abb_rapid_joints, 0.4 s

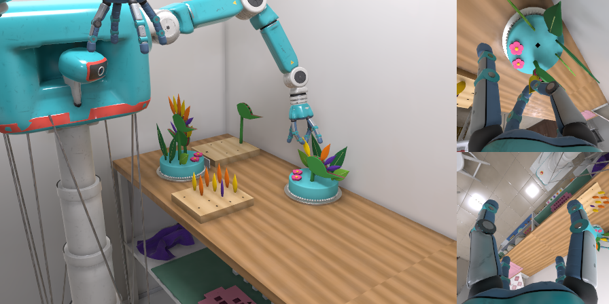R joints 105 18 -50 69 97 -115 -12, 419 21 604, 0 0 -100, 0 100 0, 126, tips 0 -73 123, 72 0 123, 0 72 123, -72 0 123. L joints 4 105 -73 85 -11 21 16, 201 710 190, 29 -1 -96, 1 100 -1, 0, tips 0 4 123, 81 0 120, 0 -7 122, -75 0 121. Torso joints 680. Base. Camera 1278 -329 738, -77 52 -37, 56 83 -1
T_ROB_R: MoveAbsJ [105.1,17.5,-50.3,69.4,96.9,-115.4,-12.0], vmax, fine, tool0;
T_ROB_R: g_MoveTo 126.1;
T_ROB_R: Set_thumb [0.0,-72.6,123.2];
T_ROB_R: Set_index [72.4,0.0,123.3];
T_ROB_R: Set_middle [0.0,72.4,123.3];
T_ROB_R: Set_ring [-72.4,0.0,123.3];
T_ROB_L: MoveAbsJ [4.2,105.4,-72.5,84.9,-10.9,20.9,15.5], vmax, fine, tool0;
T_ROB_L: g_MoveTo 0.0;
T_ROB_L: Set_thumb [0.0,3.9,122.6];
T_ROB_L: Set_index [80.9,0.0,120.0];
T_ROB_L: Set_middle [0.0,-7.3,122.5];
T_ROB_L: Set_ring [-75.5,0.0,121.4];
Set_torso [679.9];
Set_base [0.0,0.0,0.0];

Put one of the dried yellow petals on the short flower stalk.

T_ROB_R: Set_thumb [0.0,-72.5,123.2];
T_ROB_R: Set_middle [0.0,72.3,123.3];
T_ROB_L: MoveAbsJ [4.3,105.2,-72.6,84.7,-11.1,20.9,15.7], vmax, fine, tool0;
T_ROB_L: g_MoveTo 4.7;
T_ROB_L: Set_thumb [0.0,8.0,122.2];
T_ROB_L: Set_index [81.1,0.0,120.0];
T_ROB_L: Set_middle [0.0,-11.7,122.2];
T_ROB_L: Set_ring [-75.2,0.0,121.5];
Set_base [-0.1,0.0,0.0];
